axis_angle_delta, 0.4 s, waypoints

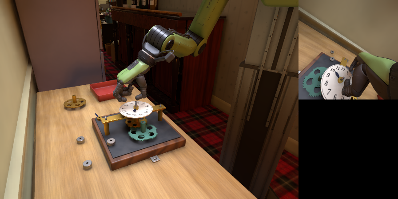R 451 -310 127, 0 0 -100, 85 -52 0, 15, tips 17 25 106, 17 68 108, 6 43 74, -10 40 66. Base. Camera 869 114 430, -69 -57 -44, -64 77 1

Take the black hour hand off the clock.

position: -0.4 1.4 -2.5; rotation: 0.07 0.06 1.00 4.8; gripper: 1.5; thumb: 0.0 0.0 0.0; index: 0.0 0.0 -0.1; middle: 0.0 0.0 0.0; ring: 0.0 0.0 0.0
base: 0.0 0.0 0.0
